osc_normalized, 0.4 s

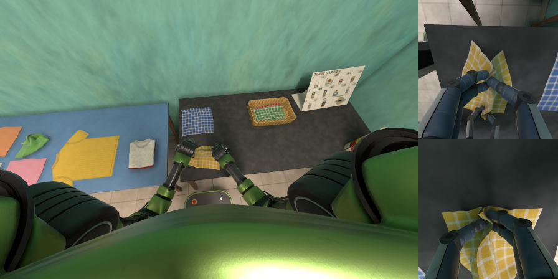R 412 -101 16, -2 0 -100, -100 8 2, 0, tips 0 -8 142, 12 4 145, -12 5 145. L 425 73 94, -2 0 -100, 100 -6 -2, 0, tips 0 7 142, 12 -7 144, -12 -5 144. Base. Camera 93 -6 962, 43 -5 -90, -11 -99 0

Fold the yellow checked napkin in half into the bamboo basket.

[-0.002, 0.003, 0.128, 0.013, 0.002, 0.013, 1.00, 0.000, 0.006, 0.003, 0.000, -0.008, -0.002, 0.000, -0.008, -0.002, -0.017, 0.016, 0.063, 0.000, 0.001, 0.013, 1.00, 0.000, 0.000, 0.000, 0.000, 0.000, 0.000, 0.000, 0.000, 0.000, 0.000, 0.000, 0.000]
